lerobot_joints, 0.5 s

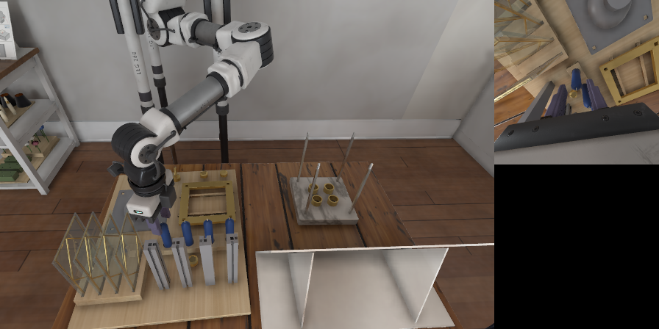R joints -47 96 103 93 85 78 60, 781 14 122, -1 1 -100, -97 26 1, 38. Torso joints 672. Base. Camera 1172 167 646, -74 8 -67, 8 100 3
{"j1.pos": -46.8, "j2.pos": 95.9, "j3.pos": 102.6, "j4.pos": 93.4, "j5.pos": 84.7, "j6.pos": 77.6, "j7.pos": 59.8, "grip.pos": 34, "t1.pos": 672.3, "forward.pos": 0.0, "left.pos": 0.0, "turn_left.pos": 0.0}

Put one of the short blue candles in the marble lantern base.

{"j1.pos": -46.4, "j2.pos": 94.0, "j3.pos": 104.7, "j4.pos": 92.7, "j5.pos": 87.0, "j6.pos": 75.5, "j7.pos": 59.6, "grip.pos": 34, "t1.pos": 672.4, "forward.pos": 0.1, "left.pos": 0.2, "turn_left.pos": 0.0}
